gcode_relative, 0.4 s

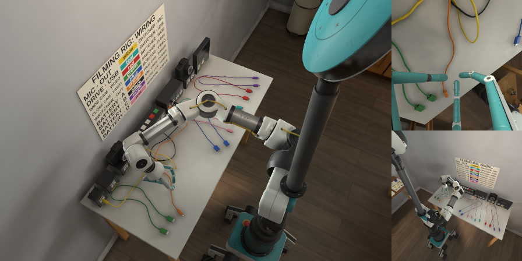R 483 94 74, -34 -18 -92, -83 -41 39, 24, tips 0 -29 167, 11 7 200, -11 6 199. Base. Camera 146 500 1367, 25 -47 -85, -88 -47 0

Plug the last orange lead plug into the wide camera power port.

G91 G1 X-35.7 Y70.7 Z-12.9 A0.1 B-0.5 C-29.9 S23.2
